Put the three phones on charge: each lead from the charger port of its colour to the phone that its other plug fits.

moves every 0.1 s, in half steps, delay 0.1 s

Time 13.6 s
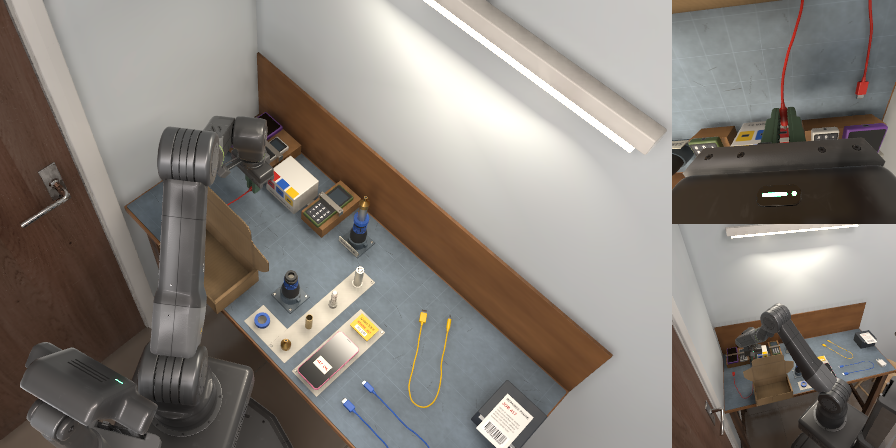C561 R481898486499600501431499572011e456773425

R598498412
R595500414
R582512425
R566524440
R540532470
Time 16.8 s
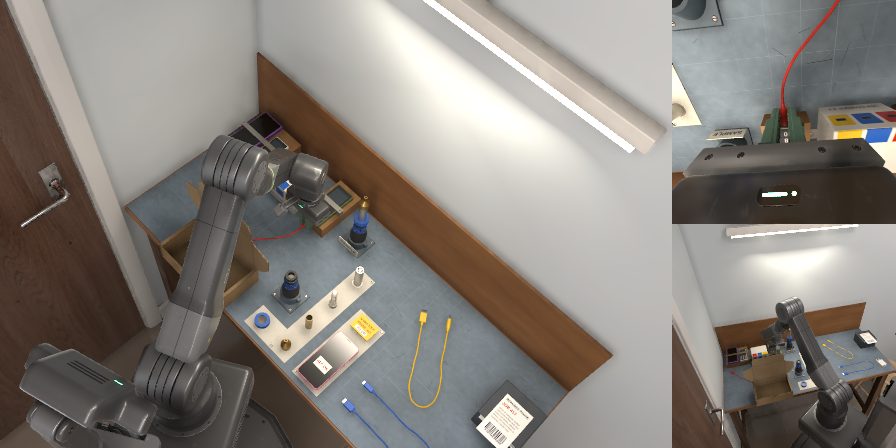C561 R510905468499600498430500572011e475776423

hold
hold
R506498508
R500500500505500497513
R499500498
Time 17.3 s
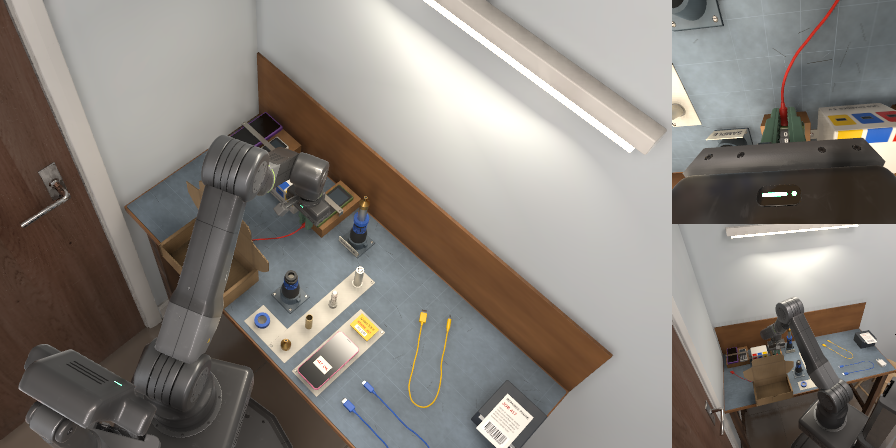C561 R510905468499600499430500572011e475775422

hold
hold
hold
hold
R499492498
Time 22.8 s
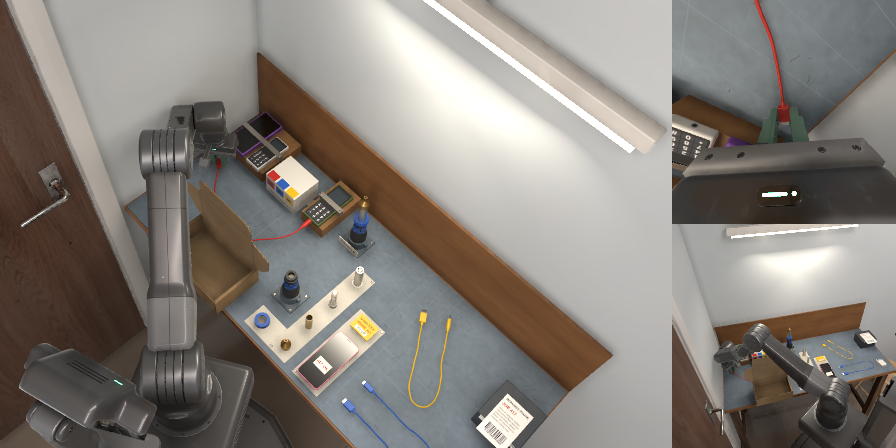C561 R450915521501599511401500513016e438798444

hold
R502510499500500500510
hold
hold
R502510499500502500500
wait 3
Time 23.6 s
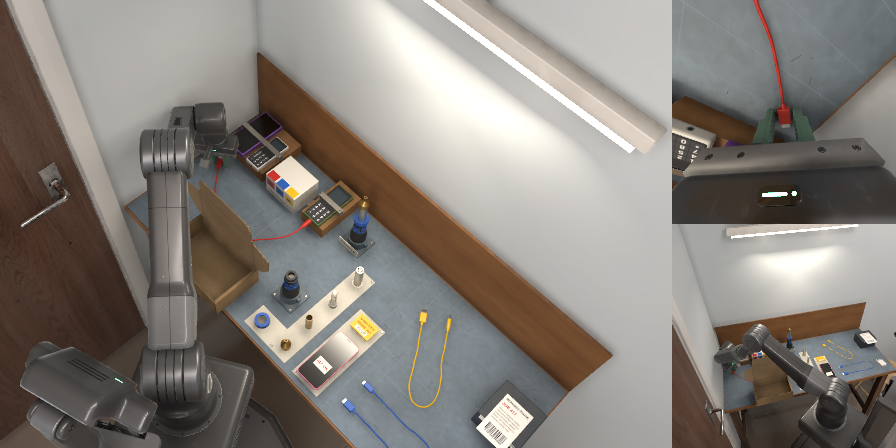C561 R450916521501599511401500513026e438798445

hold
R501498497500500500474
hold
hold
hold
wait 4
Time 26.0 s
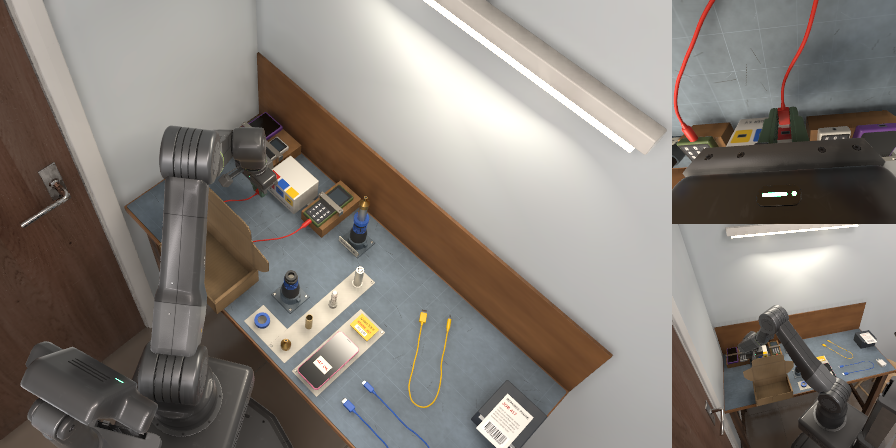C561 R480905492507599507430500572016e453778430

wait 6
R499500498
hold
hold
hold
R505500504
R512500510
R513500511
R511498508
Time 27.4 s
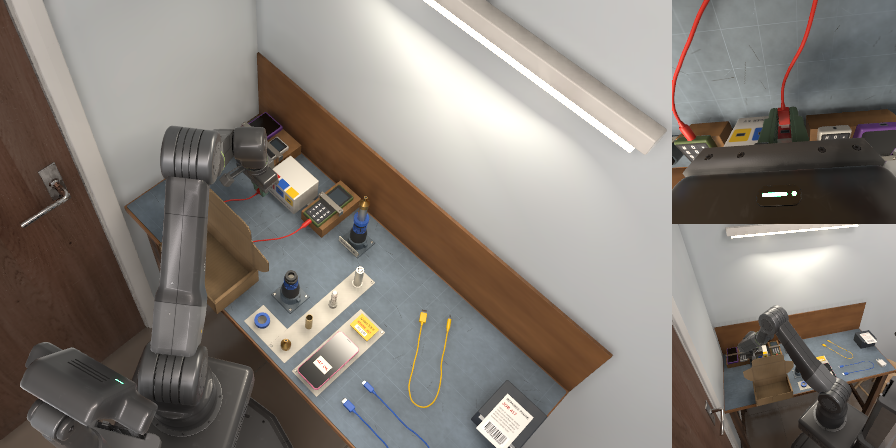C561 R481905494507599507430500572016e454779431

R511498508
R512500510
R513498511
R516500517
R518500517
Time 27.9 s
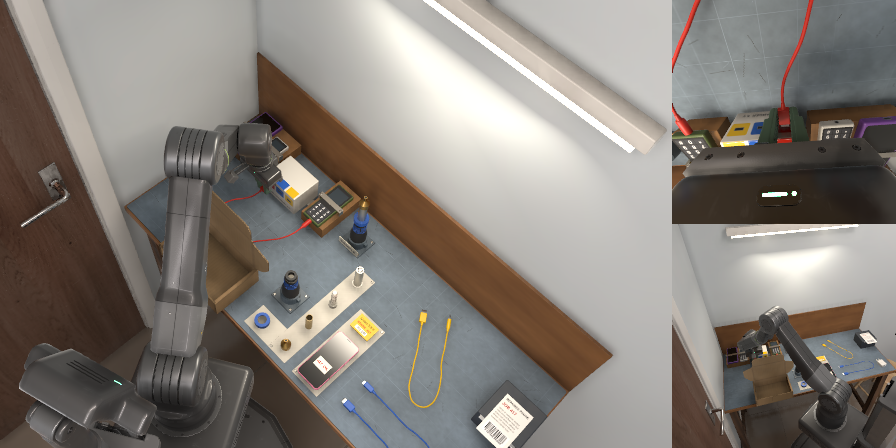C561 R483905495506600506430500572016e455781432

R520500521
R517500518
hold
hold
R506500508
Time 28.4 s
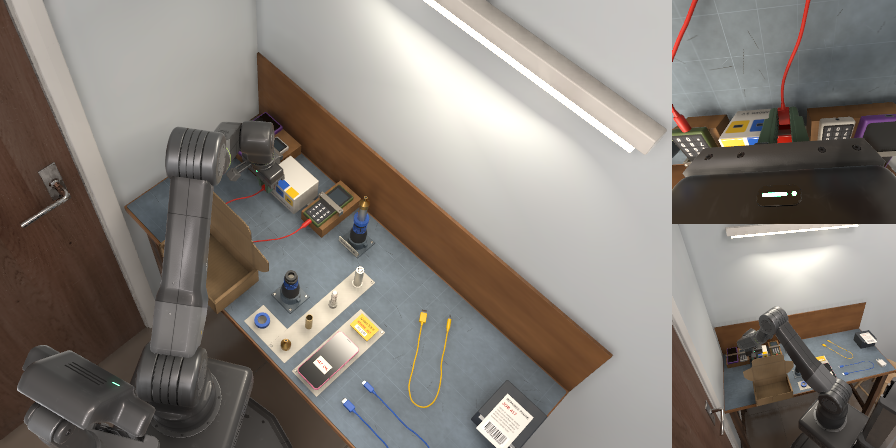C561 R483905496506600505430501572016e456781433

R501500502505500497510
R500500500505500497509
hold
hold
R502498499
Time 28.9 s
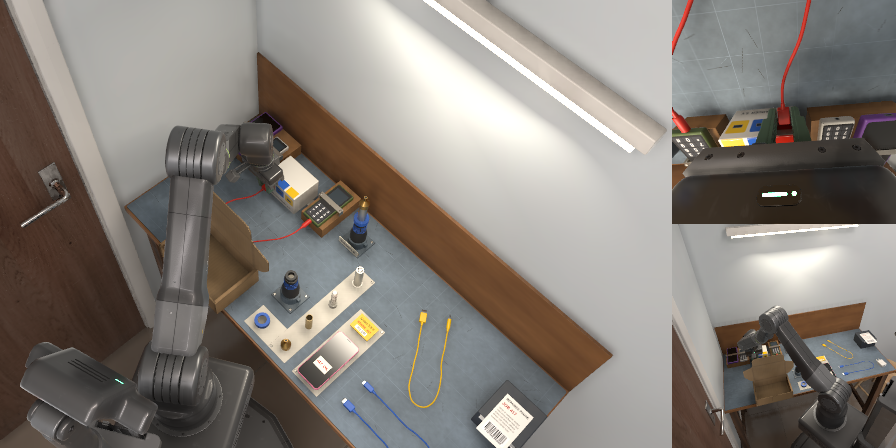C561 R484905496507599507430500572026e455780432

hold
R498494496500498500500
R499474498500496500500
R499446498500492500511
R501412497500484500500
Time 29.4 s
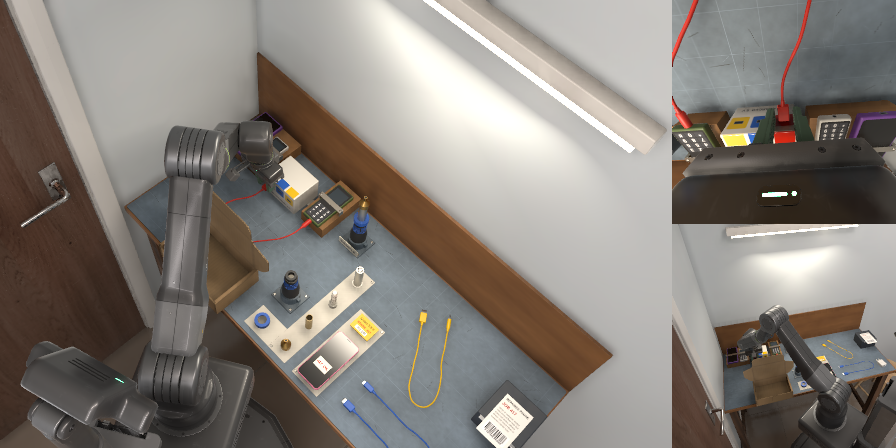C561 R483899496507599508428500569025e455777429

R503394489498478501500
R516404458498474501500
R529432423498472501500
R537466399498470501500
R542490387496470502500
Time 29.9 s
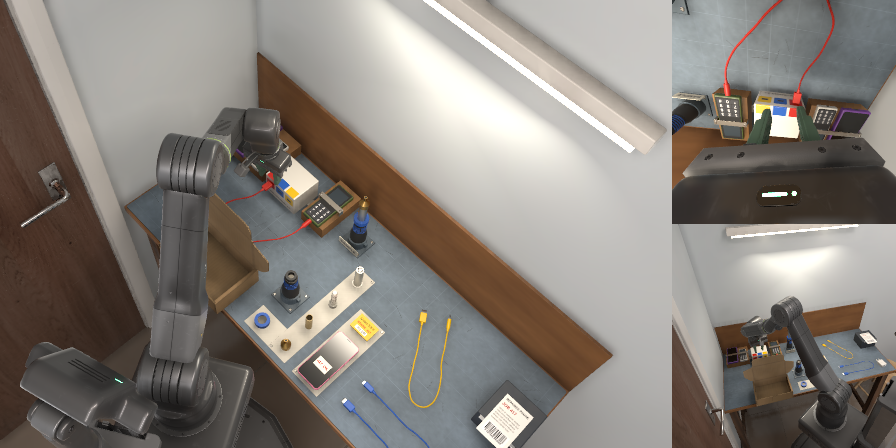C561 R489879482505600508413500550036e457762412

R543500384496472502500
R545498384498472501500
R544498382497472499500
R542500383497472499500
R543500384497472499500
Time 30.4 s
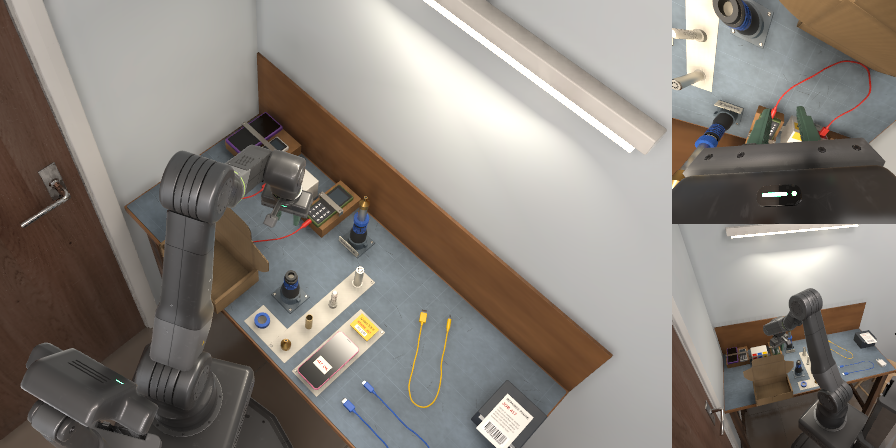C561 R501879450502600507403500525036e462753395

R545498384497472499500
R545498384497472499500
R542500383496472500500
R543500384496472500500
R545498384497472499500
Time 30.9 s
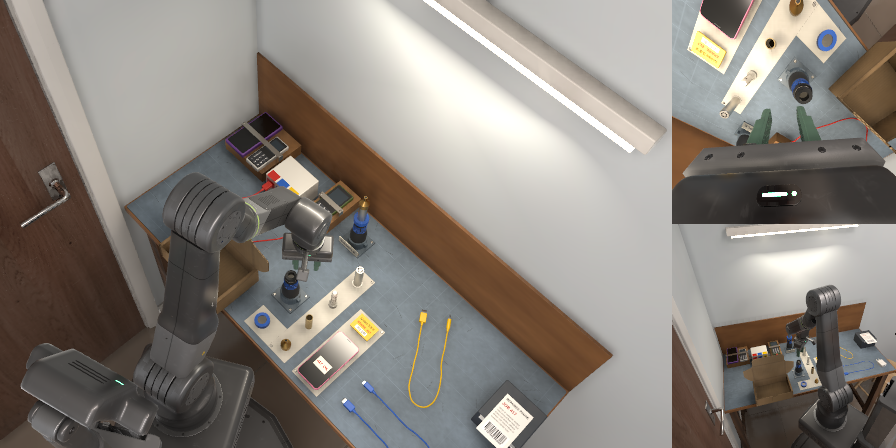C561 R513879419499600505400499498036e467748380

R545498384497472499500
R545500384497472499500
R546500385497472499500
R545500384496472497500
R545498384496472497500
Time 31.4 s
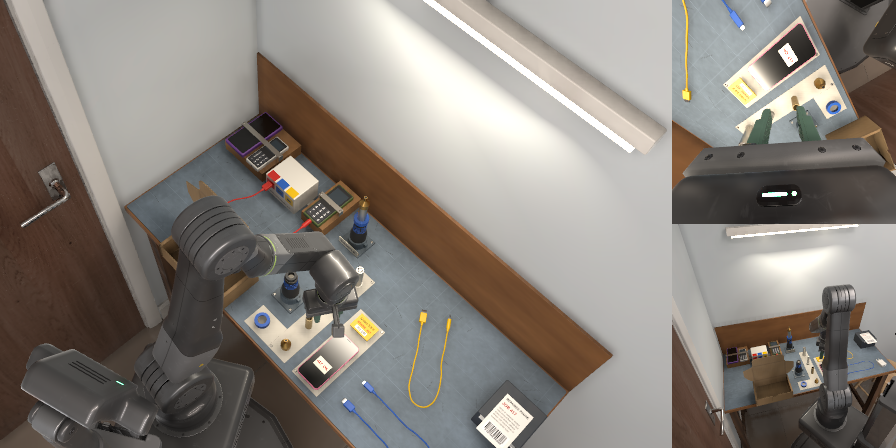C561 R525879387499600504404500472036e472747368

R546500385496472497500
R546508385496470497500
R544522391496470500500
R535556413496470500500
R526590439496468497500
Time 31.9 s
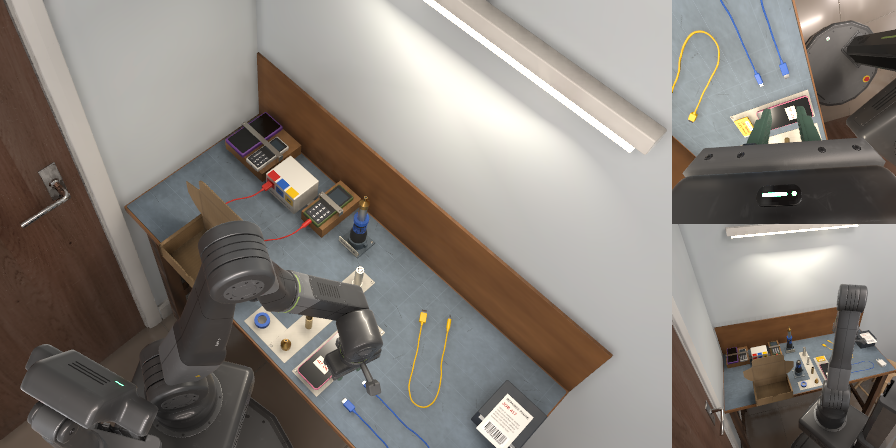C561 R536885358498600502415499447036e485750360

R516602462496472497500
R509596479496478497500
R503572489498484496500
R502546495499488498500
R501522497
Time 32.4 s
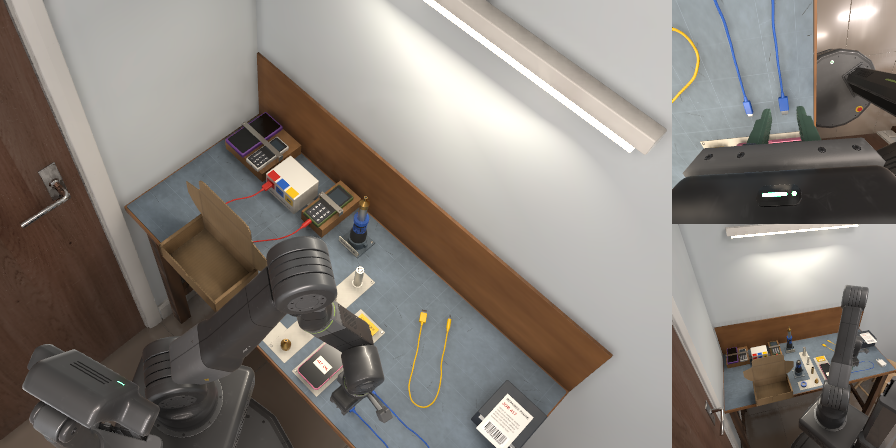C561 R538907352499600500427500432036e507762362

hold
hold
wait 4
R496500502
hold
hold
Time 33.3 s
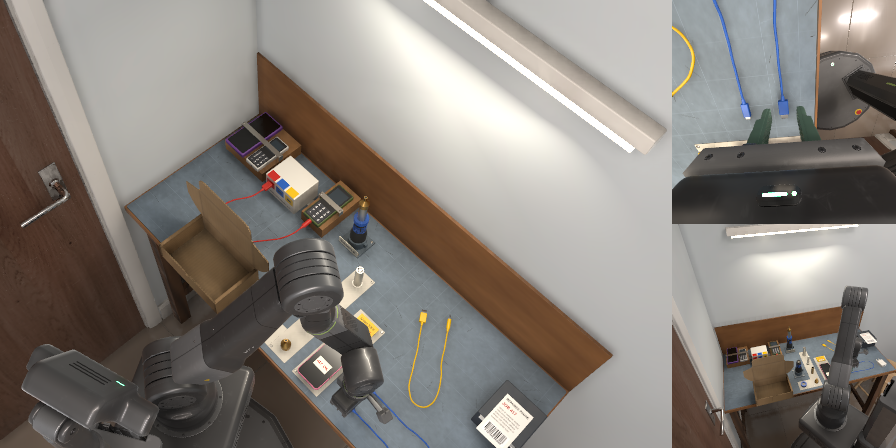C561 R538908352499600500427499431036e508762362

hold
R497518504502498499493
R496536505501498497500
R497538504
R498528501
R497518499
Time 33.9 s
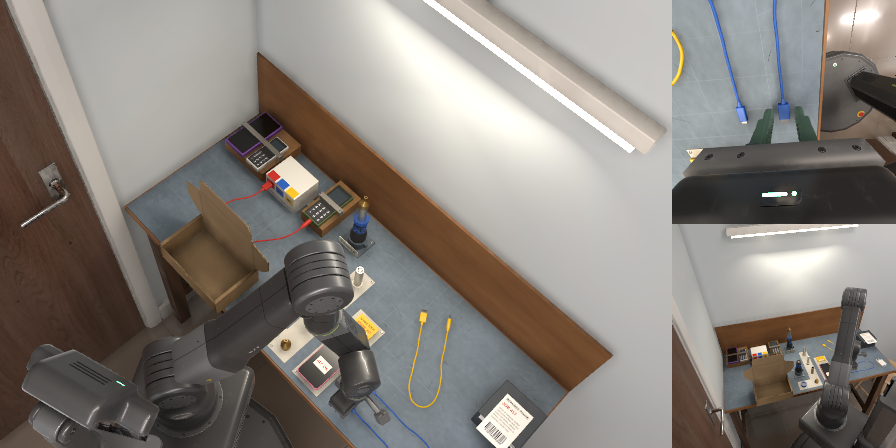C561 R538915353500600500428500431029e514768364

R497508499
R498502501
hold
R498498501500500500471
hold
hold
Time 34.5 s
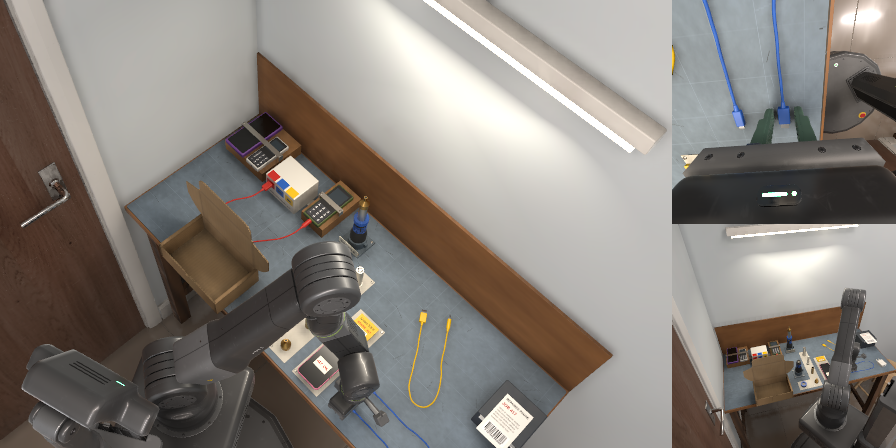C561 R538916353500600500428500431027e515769364

hold
hold
hold
R500490500
R500480500500502500500
R503468501501506502500
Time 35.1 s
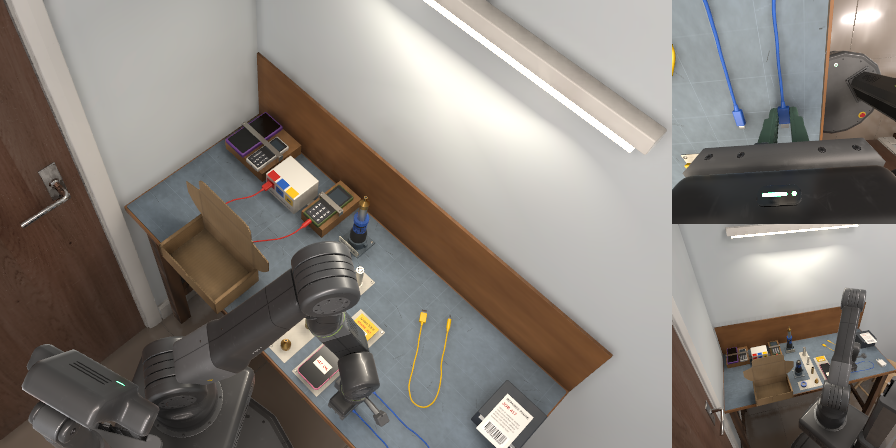C561 R538915353500600500428500431016e513767364

R506456503501512502500
R513444507504522503500
R519436510504528503500
R524428512505536504500
R530418514506544503500
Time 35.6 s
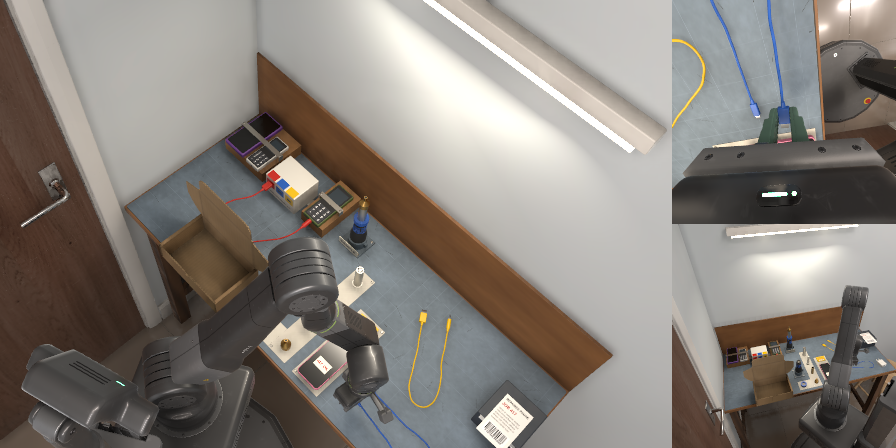C561 R542901354499600503416500445016e501758361

R533404516508552502500
R538394516511558503500
R542382519513562502500
R545372521513564502500
R547364520513566500500
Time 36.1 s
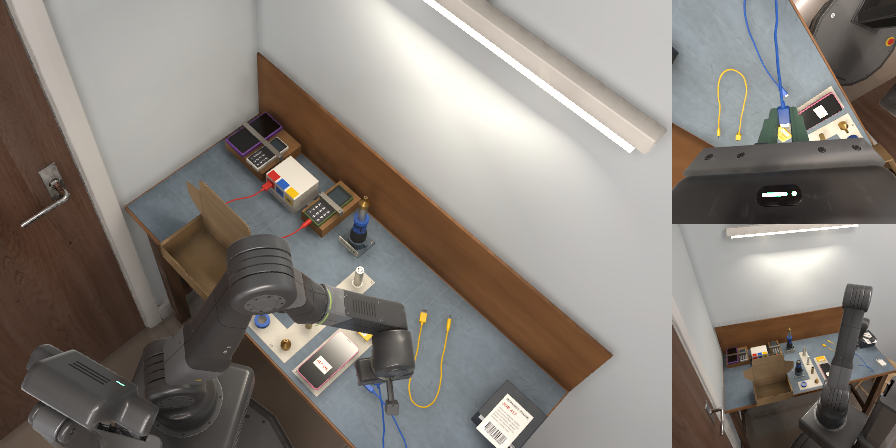C561 R552872359500599513400501495016e484749356

R546362519515566499500
R542360516516562496500
R539360513517556493500
R532358510516548492500
R525354509514540493500
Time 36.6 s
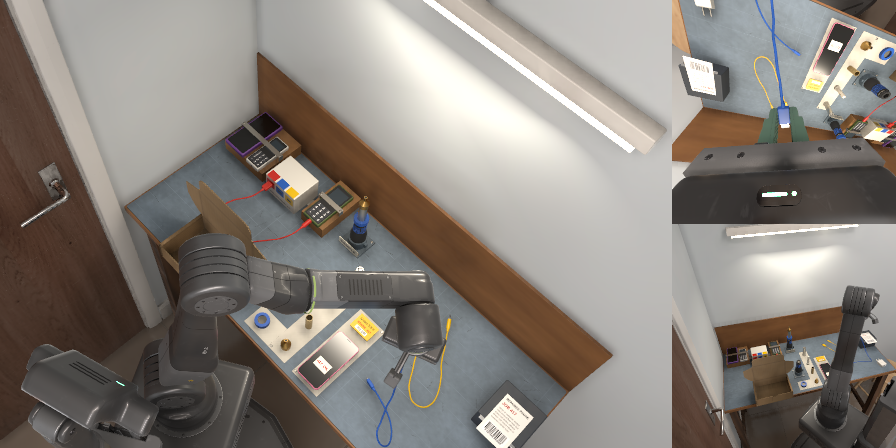C561 R564834363514596523414500550016e468744353

R517354511513532491500
R510358515510526490500
R500366525509518491500
R489378535508510494500
R481392546506504494500
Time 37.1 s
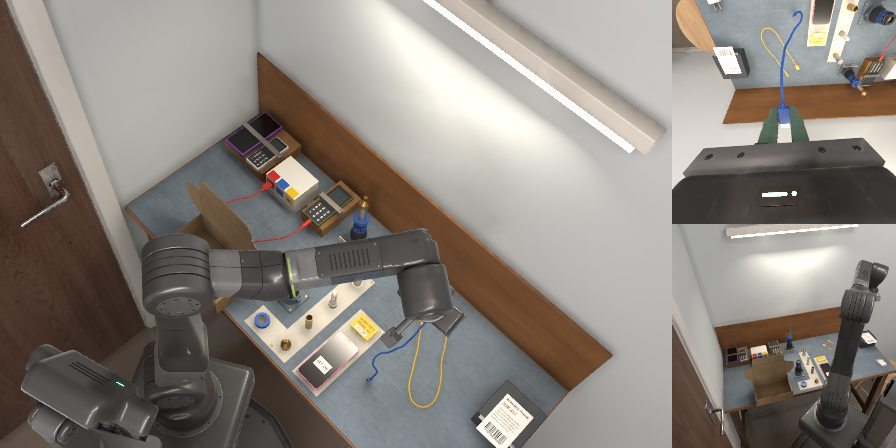C561 R567796367528592528429500571016e457742352

R476402558504502495500
R471416570
R466428581502500499500
R462444595
R457456607
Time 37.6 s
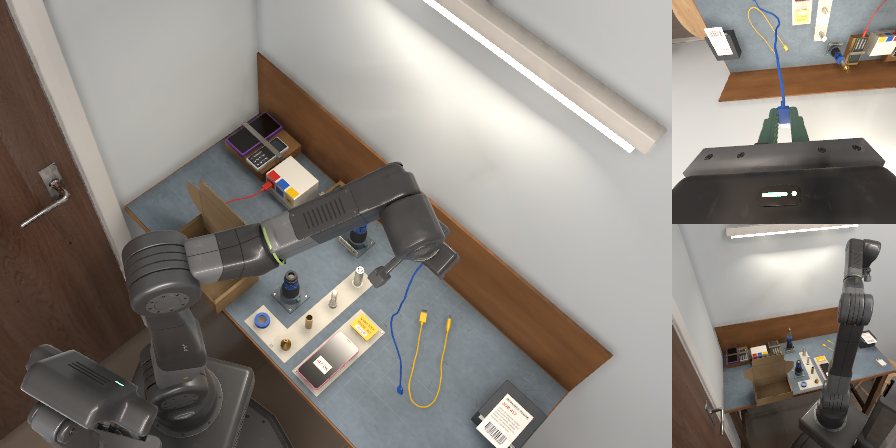C561 R560773385531590530430500572016e453742353

R450468619497498504500
R446480628496498505500
R441494636496500505500
R434504637497500506500
R430514632495500507500
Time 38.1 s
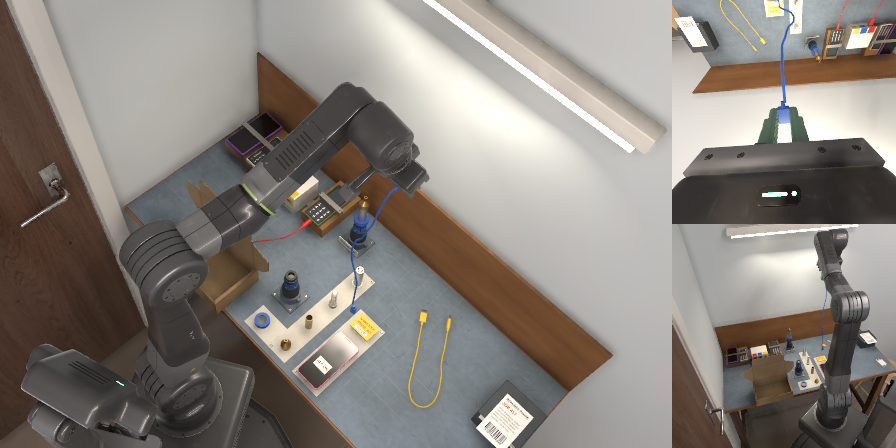C561 R546767419528592526430501572016e455743360

R428524624493500508500
R424534617492498511500
R420542610490498512500
R418550602490500512500
R418556593490500512500
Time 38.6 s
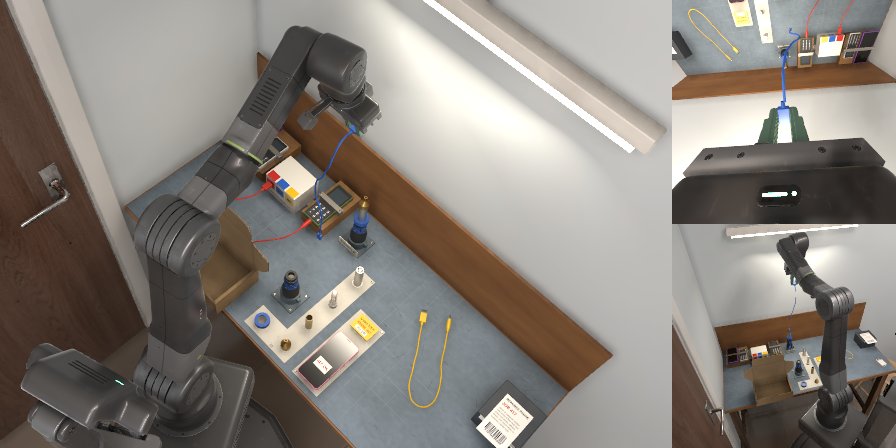C561 R526775452520596518430501572016e458745374

R421558581489500513500
R426558569489500513500
R433558558490500512500
R439556548490498512500
R447552537490498512500
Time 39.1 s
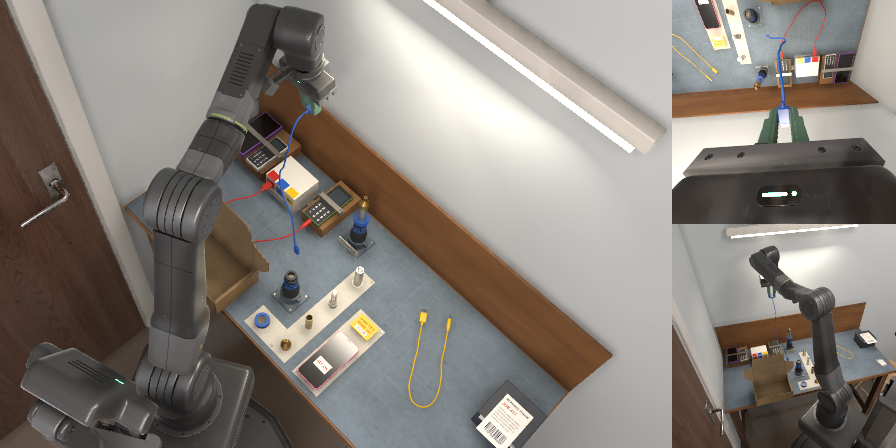C561 R506791472509599508430501572016e457750389

R454548529492500511500
R464542521493500508500
R470532516495500507500
R479524511496500505500
R488514507497500504500
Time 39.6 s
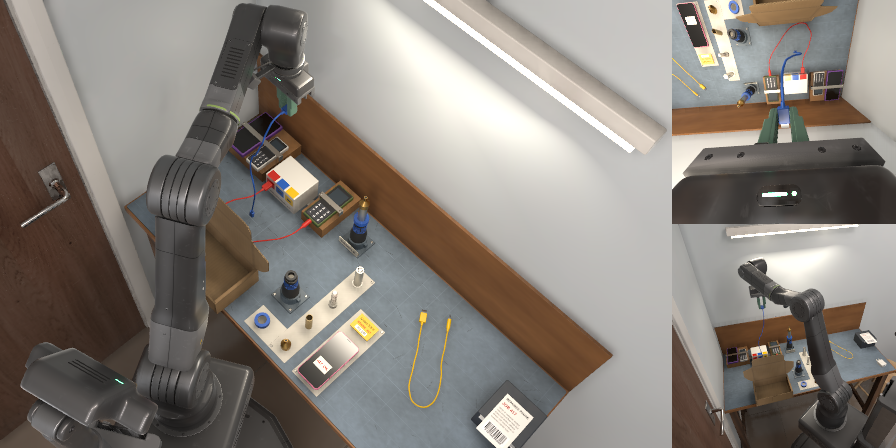C561 R496803480501600501430500571016e457752396

R492506502
hold
hold
R501498497
hold
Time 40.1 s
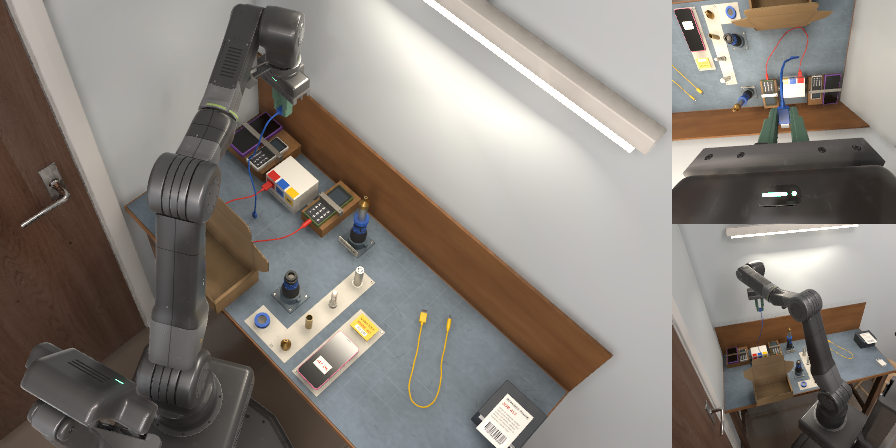C561 R495805481500600500430500571016e457753396

hold
hold
R500498496
hold
hold
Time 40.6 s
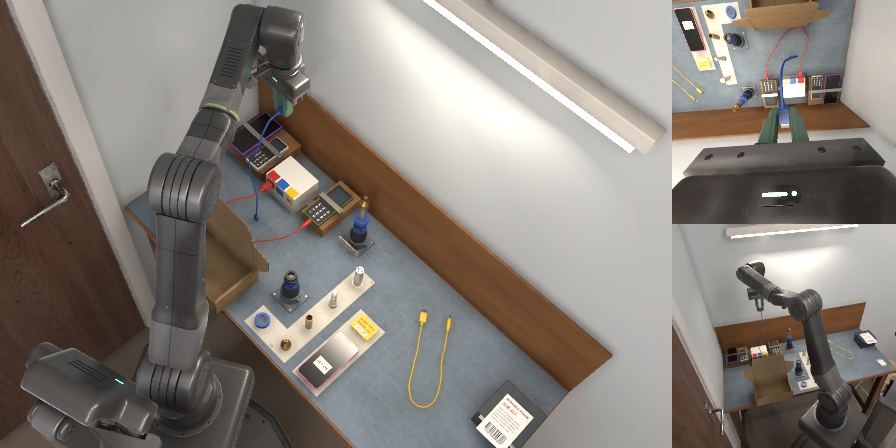C561 R495805480500600500430500571016e457753396

hold
R484518508
R466542521
R444566534
R429580542500500500500
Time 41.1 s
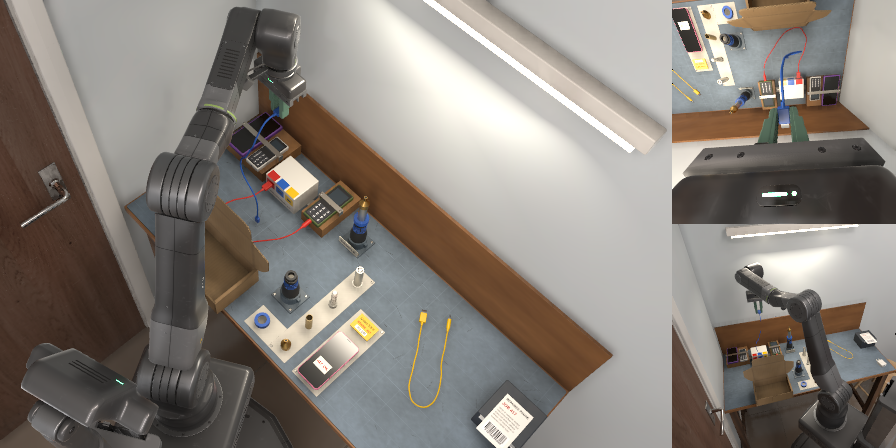C561 R490811484500600500430500571016e455754399

R424590545
R426594544
R433600540
R444606534
R459614522
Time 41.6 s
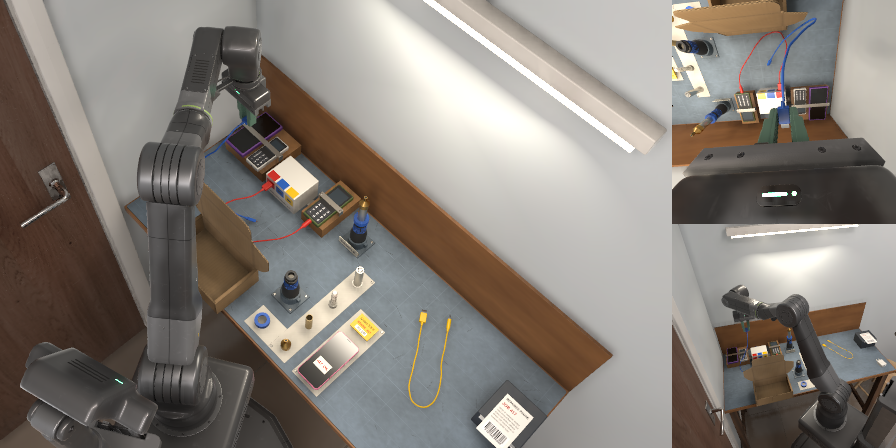C561 R471837496500600500430500572016e448760409

R480620509
R505622493
R529618478
R547612466
R557606458
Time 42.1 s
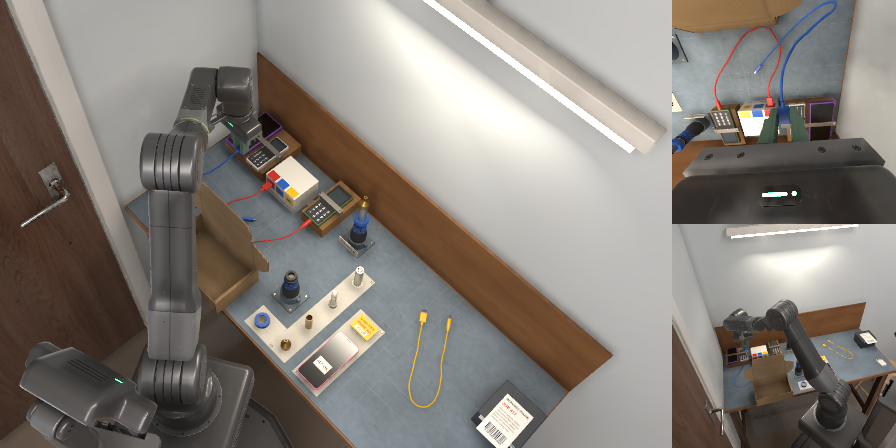C561 R471870495500600500430500571016e450766418

R561602456
R557598458
R542592469
R526580481
R514560493
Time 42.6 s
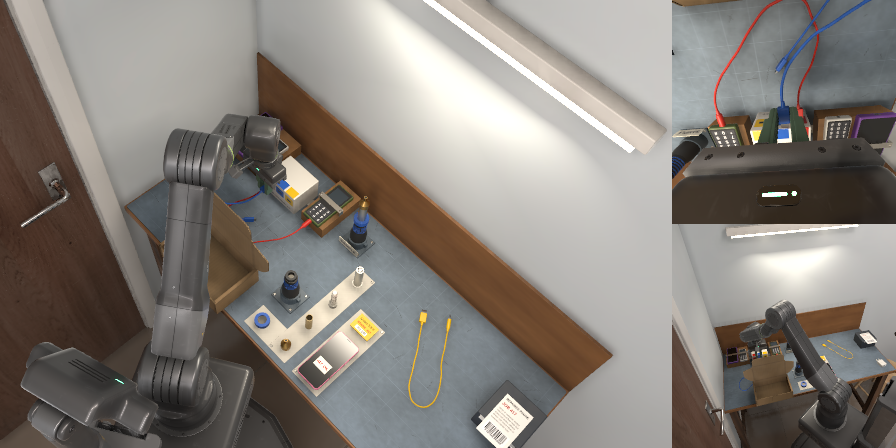C561 R485897486500600500430500572016e458775426

R506540499
R503520501
hold
hold
hold
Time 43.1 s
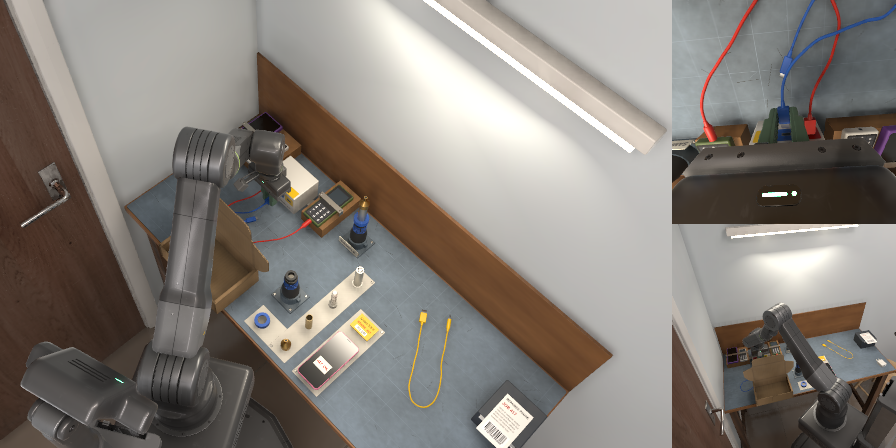C561 R486905486500600500430500572016e459778429

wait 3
R505498504
R510498510
R512500514
R511498512
R511498508
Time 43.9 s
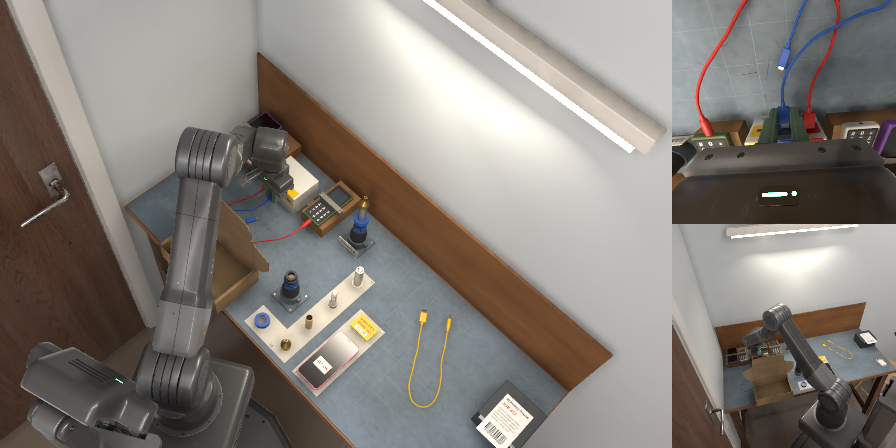C561 R488905488500600500430500572016e461780431

R512500510
R513498511
R514498513
R515498515
R516498517
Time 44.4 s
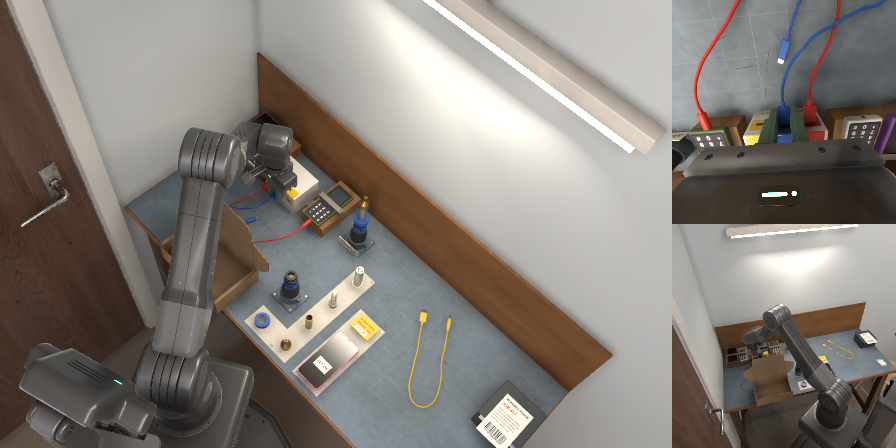C561 R490905490499600498430500572016e462781432

hold
R516500517
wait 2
R507498510
R501498502505500497510
R500498500504500498509
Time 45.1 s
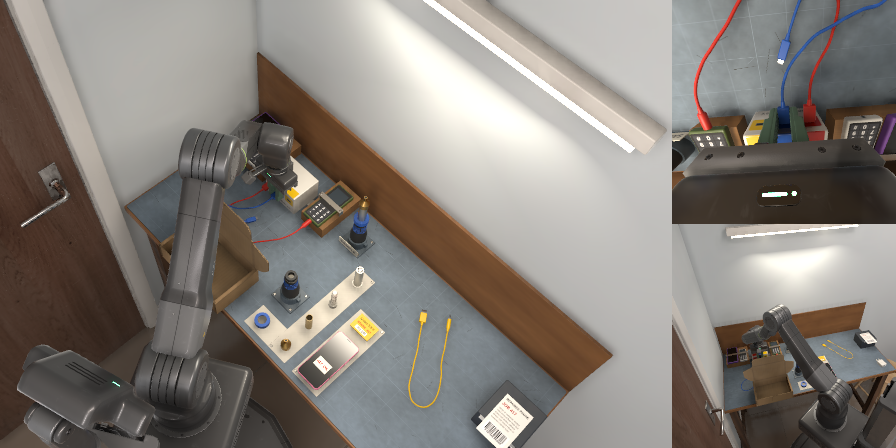C561 R490905490499600499430500572016e462781431

hold
hold
R498494496
R497476495500504500500
R491458491498512501505
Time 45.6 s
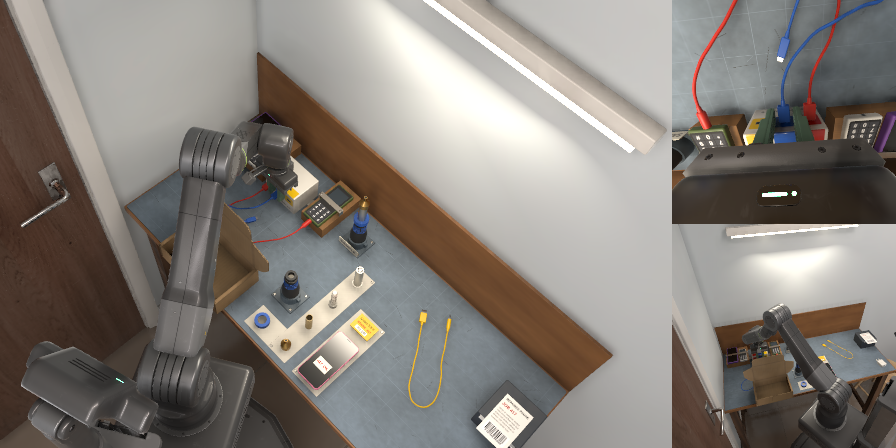C561 R490904490499600500431500572025e462779430

R464458467496526505500
R438472442494538510500
R432500436494542510500
R441526445494538510500
R460536462495528507500
